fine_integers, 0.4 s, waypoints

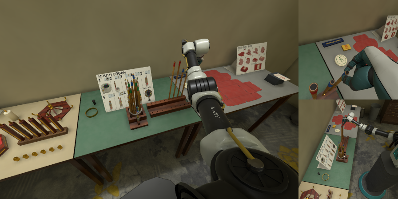R 568 -692 329, 24 10 -97, 40 -92 0, 0, tips 15 37 124, 16 58 125, 6 43 70, -10 40 62, -21 40 56. Base. Head -32 44. Camera 62 -50 762, 61 -38 -70, -53 -85 0
56798,-69233,32859,-29986,-6222,-3963,0,1516,3702,12403,1645,5819,12503,635,4344,7012,-967,4042,6188,-2087,3952,5609,0,0,0,-5577,7695

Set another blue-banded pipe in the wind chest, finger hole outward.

55410,-68713,39672,-29801,-6858,-3954,0,1604,4636,12127,1778,4933,12218,639,4351,6525,-962,4142,5738,-2086,4005,5283,10,-6,0,-5576,7688
